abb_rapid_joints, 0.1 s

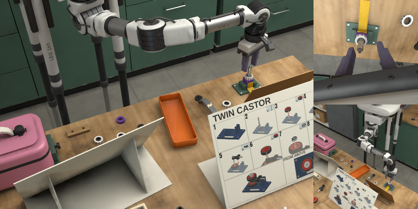R joints -9 103 -93 72 104 -91 69, 670 442 119, 0 0 -100, 22 -98 0, 44. Torso joints 587. Base. Camera 1541 -425 1055, -64 34 -69, 50 86 -3
MoveAbsJ [-9.1,103.0,-93.0,72.1,103.6,-91.1,68.7], vmax, fine, tool0;
g_MoveTo 44.4;
Set_torso [587.0];
Set_base [0.0,0.0,0.0];

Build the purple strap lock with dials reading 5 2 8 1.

MoveAbsJ [-1.6,103.8,-91.1,77.8,104.3,-92.0,63.9], vmax, fine, tool0;
Set_base [-0.1,-0.1,0.0];
